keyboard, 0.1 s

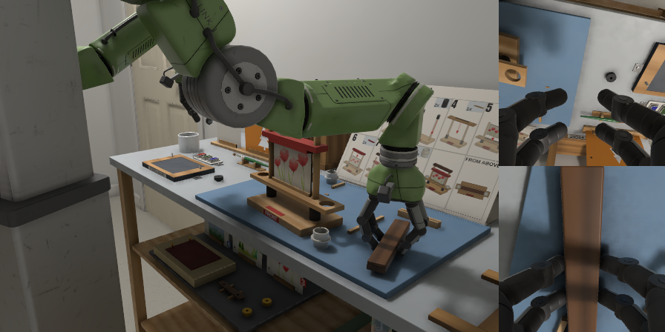R 248 349 673, 2 100 5, -86 -1 50, 27, tips 19 -21 147, 18 23 147, -18 22 147, -18 -22 147. L -105 168 1003, 23 94 26, -73 0 69, 28, tips 19 22 147, 18 -22 146, -18 -22 146, -18 22 147. Base. Camera 381, -1 29 96, 100 2 0

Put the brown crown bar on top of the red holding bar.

R> x18 thumb 0 6 -4 index 0 -9 -5 middle 0 -9 -5 ring 0 9 -5
